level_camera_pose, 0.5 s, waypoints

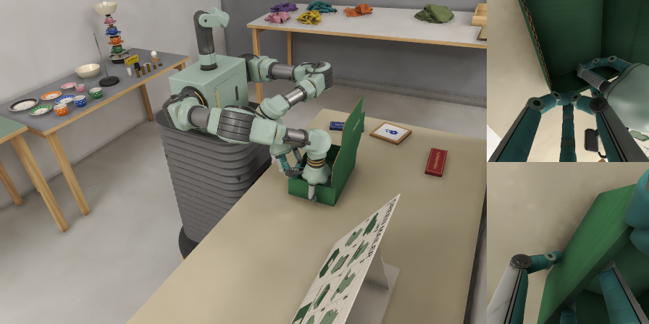R 185 854 976, 5 100 8, 49 -9 87, 7, tips 0 -17 143, 7 6 143, -6 6 143. L 108 786 1015, 30 90 -30, 93 -35 -11, 0, tips 0 5 147, 2 -3 143, -7 -4 146. Base. Camera 878, -5 58 82, 100 8 0
R546713494505600508549491587007t500500500i500500500m500500500 L527696504530590470593465489000t500500500i500500500m500500500 B500500500

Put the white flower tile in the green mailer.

R546712494504600508549491587041t500488502i518508502m482508503 L534684520528592472594468488040t500470478i473517476m533519469
